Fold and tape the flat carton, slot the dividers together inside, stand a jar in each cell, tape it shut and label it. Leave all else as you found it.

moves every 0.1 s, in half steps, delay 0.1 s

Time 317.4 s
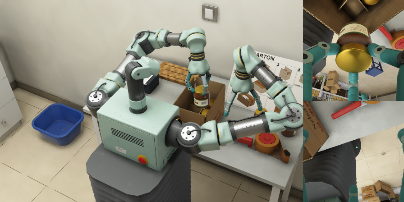C541 R578769549500600500516500401142t500418647i571541647m429541647e612739496 L541770578508597478569511572051t500533645i528484646m470483645e479735626

L493496501
hold
hold
hold
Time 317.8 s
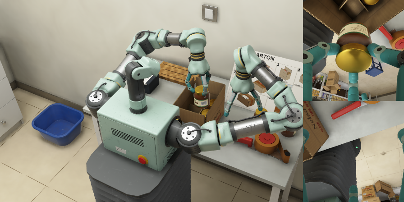C541 R578769549500600500516500401142t500418647i571541647m429541647e612739496 L540770578508597478569511572051t500533645i528484646m470483645e479735626

hold
L496542498
L497588500
L497628500500502500500
L497642500
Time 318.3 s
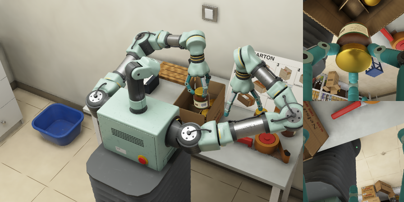C541 R578769549500600500516500401142t500418647i571541647m429541647e612739496 L540775578508597478569511572051t500533645i528484646m470483645e479738627

L496638498
L496630498
L494616497i461518474
L497602497
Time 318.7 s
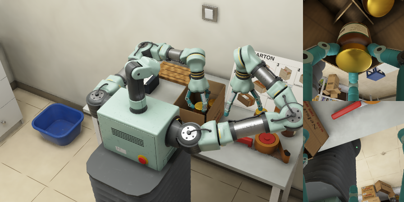C541 R578769549500600500516500401142t500418647i571541647m429541647e612739496 L540797578507597478569511571051t500533645i528484646m470483645e479754630

L497594497
L496588498
L496578498e500560497
L496564498t500479492i469515483m530518485e496554498
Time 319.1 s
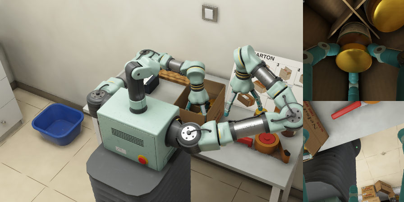C541 R578769549500600500516500401142t500418647i571541647m429541647e612739496 L540813578507597478569511571051t500533645i528483646m470483645e479765631

L497540497t500492498i489505496m511506497
L497518497t500501500i501500500m500499500
Lt500502500i502499500m499499500
Lt500502500i502499500m499499500
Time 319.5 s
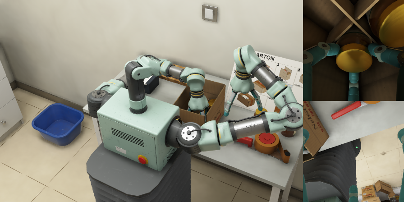C541 R578769549500600500516500401142t500418647i571541647m429541647e612739496 L540822578508597477569511571053t500535646i528483646m469483646e478771631

hold
L497494497i501499500
L497454497
L496408498
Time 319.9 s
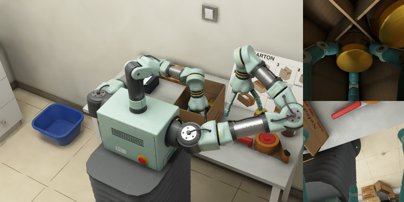C541 R578769549500600500516500401142t500418647i571541647m429541647e612739496 L540822578508597477569511571056t500537646i530482646m468482646e478772631

L497366503503500500500t500499499m499499499
L496348510m498499499
L497344517t500499500i502499500m499499500
R501500501500502500500t500504500i496498500m504498500 L491350522500498500500t500505501i506497501m496497501
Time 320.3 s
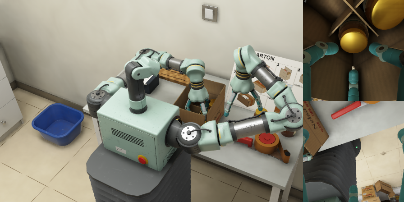C541 R578769549500600500516500401142t500418647i571541647m429541647e612739496 L540806578508597478569510571057t500536645i531482646m468482645e479760631

R527514513500512503500t500512500i489494500m510494500 L458382535500484503500t500511502i510495501m492495501
R556530524500524506500t500512500m510494500 L418420545503470506500t500511501m492495501
R581544533498532507500t500510499i491495499m509495499 L386452554504456507500i506497500e401476545
R591552537497536508500t500507499i491495499m509495499 L371466560505450509500e386488549
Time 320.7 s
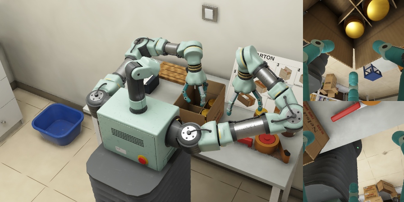C541 R581770551499600500511500401128t500428647i562536647m438536647e612741495 L536786583508597479565511575073t500545647i539478647m461478647e474746632

R595554539497538508500t500505500i490494500m509494500 L366472562505448509500e382496544
R597556537497540508500t500505500i490494500m510494500 L366472562505448509500e378492537
R598556536497540508500t500506500i489494500m511494500 L366474562507448510500
R598554536498540507500t500508500i490494500m510494500 L366472559507450510500
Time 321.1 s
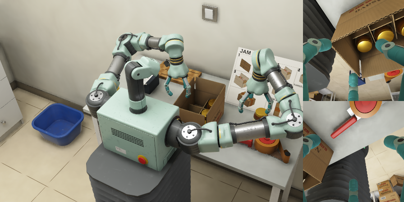C541 R596779557493600499491498400107t500435647i552530647m448530647e613746494 L516782593509598484542511590079t500548646i541476647m459476647e455744640

R598554539498540507500t500508500i496497500m504498500 L366472559507448510500
R597554540498540507500t500508500i496498500m504498500 L364472561505448509500
R597554540498538507500t500508500 L366474562505448509500
R597554537498538507500t500500501i494497500m506497500 L366474562505448509500
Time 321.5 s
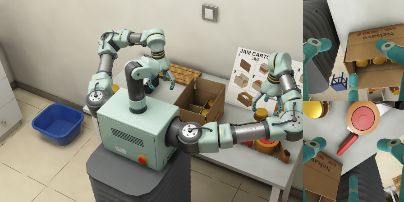C541 R611788563488599499470496405088t500445646i544525647m456525647e614751496 L496778603508599490515509599079t500548646i541476647m459476647e434742643

R597554537498538507500t500512499i480488496m521488496 L367474561504450510500
R597554537500540508500t500503500i497498500m503498500 L367472561505448511500
R597554537500540508500t500517498i486492497m514491497 L366472559505448511500
R597552537500540508500t500498500i511506501m489506501 L369474560507448510500
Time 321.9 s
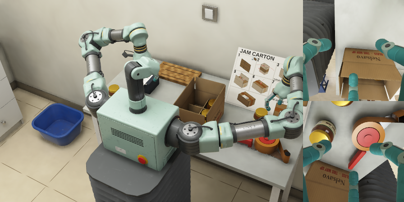C541 R627797569483599501452493413062t500454646i531518645m469518645e614754503 L476774613506600494487506599079t500548646i541476647m459476647e411740640

R590550536498536507500i509505501m491505501 L374474557505452509500
R586546534498534507500 L382476553505456509500
R567538527498528504500 L404480542506464506500
L439488526
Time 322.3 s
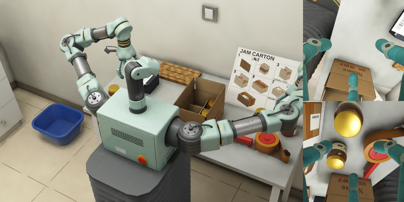C541 R641805575478597504435489424076t500453646i539523646m461523646e612756516 L456770622502600498461502592079t500548646i541476647m459476647e391738633

Ri501501500m499501500 L470494512501488501500
hold
hold
R499498499500500500500
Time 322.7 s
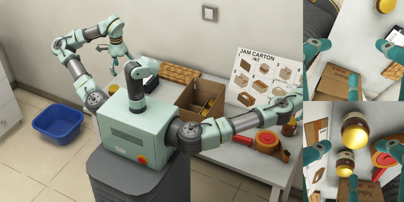C541 R647808577478597505430488430079t500452646i541524647m459524647e611757524 L448769626500600500452501587079t500548646i541476647m459476647e384738629

hold
hold
hold
hold
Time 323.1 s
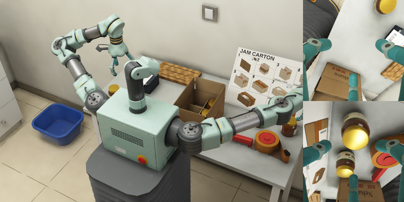C541 R647808577477597505430488430079t500452646i541524646m459524647e610757524 L448769626500600500451500587079t500548646i541476647m459476647e384738629

hold
hold
R493496498
hold
R493496498
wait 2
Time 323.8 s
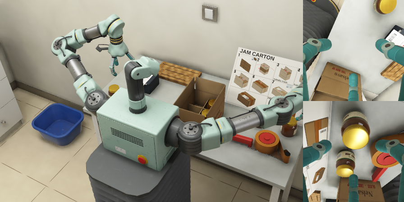C541 R647808578478597505430488430079t500452646i541524646m459524647e611757524 L449769626500600500451500587079t500548646i541476647m459476647e384738629

R496534496t500503500i498499500m502499500
R496570493t500508499i491494499m509494499
R497592491t500502500i498499500m502499500
R496586493t500510499i487493498m513493498
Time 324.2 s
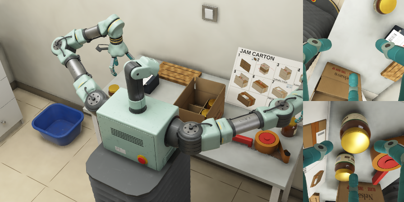C541 R646814577478597505430487430070t500457646i537521646m463521646e611759523 L448769626500600500451500587079t500548646i541476647m459476647e384738629

R497556494t500502501i498499501m502499501
Rt500510501i492495501m508495501
R496508498t500508499i490494498m510494498
Rt500523493i472484488m527484488
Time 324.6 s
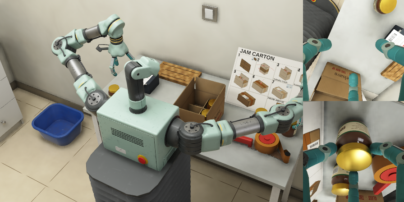C541 R646823576477597505430487430057t500464647i532519647m469518647e611766522 L449769626500600500451500587079t500548646i541476647m459476647e384738629

Rt500531485i461477475m538478475
R499490499t500531485i461477475m539479475
R499452499m538480476
R496404498i460476474m537479477
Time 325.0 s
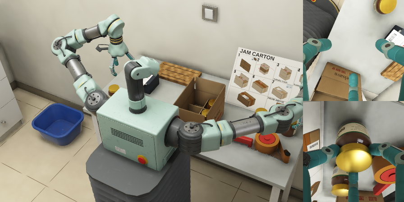C541 R646823577478597505430487430051t500467645i531518646m472516645e611766522 L449769626500600500451500587079t500548646i541476647m459476647e384738629

R494362500i460477474
R489340500500502500500
R477340505500512500500
R463344513500526500500
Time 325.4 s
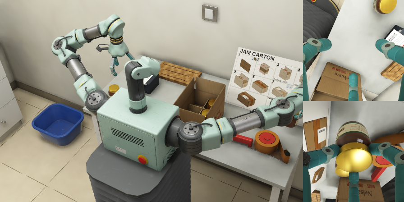C541 R646804577478597505430488430051t500467645i531517646m473517645e611757522 L449769626500600500451500587079t500548646i541476647m459476647e384738629

R447352523500540500500
R434360530500548500500
R421374537500554500500e492462494
R410390542500554500500e493476501
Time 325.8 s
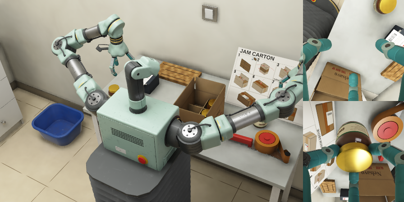C541 R639782581479597510417488446050t500467645i531517646m473517645e610745521 L449769626500600500451500587079t500548646i541476647m459476647e384738629

R397414549501550501500e496490510
R387438556501542501500e494492517
R374462562501534501500e492502524
R366480568500530500500
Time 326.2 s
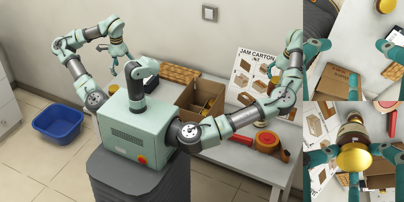C541 R624770589483597515406488469050t500467645i531517646m473517645e609742521 L449769626500600500451500587079t500548646i541476647m459476647e384738629

R363492571500530500500
R361496572500530500500t500529487i459478474m535479479
R361498572501530501500
R358498572501530501500
